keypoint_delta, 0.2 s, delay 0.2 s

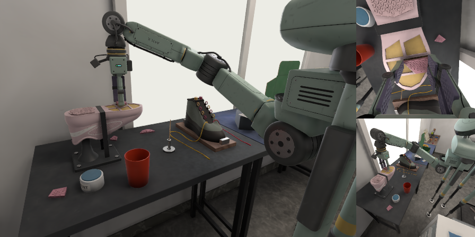R -206 175 676, 0 100 0, -36 0 93, 47. Base. Camera 383, 1 34 94, 100 -3 0

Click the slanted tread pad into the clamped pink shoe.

R500508500496500510504499490 B500500500
